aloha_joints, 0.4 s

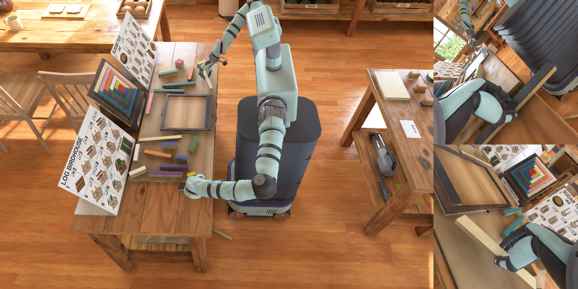R joints 24 106 -47 136 47 -33 69, 372 -334 858, 0 0 -100, 95 31 0, 15, tips 12 24 104, 18 51 106, 4 52 105. L joints 16 89 -32 102 144 -70 -72, 358 387 815, 0 0 -100, -1 100 0, 14, tips 14 -26 104, 19 -53 106, 4 -53 105. Torso joints 218. Base. Camera 257 1056 2048, 2 -60 -80, -100 -3 -1
[0.282, 1.562, -0.556, 1.782, 2.515, -1.217, -1.253, 0.18, 0.014, -0.026, 0.104, 0.019, -0.053, 0.106, 0.004, -0.053, 0.105, 0.420, 1.852, -0.820, 2.375, 0.821, -0.583, 1.199, 0.18, 0.012, 0.024, 0.104, 0.018, 0.051, 0.106, 0.004, 0.052, 0.105, 0.218, 0.000, 0.000, 0.000]

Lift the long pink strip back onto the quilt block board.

[0.283, 1.561, -0.556, 1.782, 2.515, -1.218, -1.252, 0.00, 0.016, -0.043, 0.098, 0.017, -0.040, 0.101, 0.003, -0.047, 0.103, 0.534, 1.866, -0.875, 2.318, 1.517, -0.423, 0.165, 0.00, 0.015, 0.041, 0.099, 0.017, 0.038, 0.101, 0.004, 0.047, 0.103, 0.218, 0.000, 0.000, 0.000]
